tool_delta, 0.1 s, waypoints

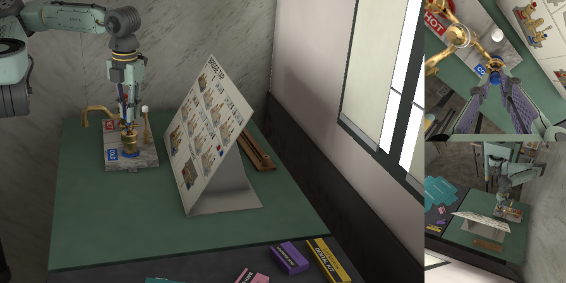R -213 547 1206, 0 100 1, 88 0 -48, 18. Base. Camera 1456, 1 46 89, 100 -2 0

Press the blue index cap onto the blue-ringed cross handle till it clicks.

R500501502500500500490 B500500500
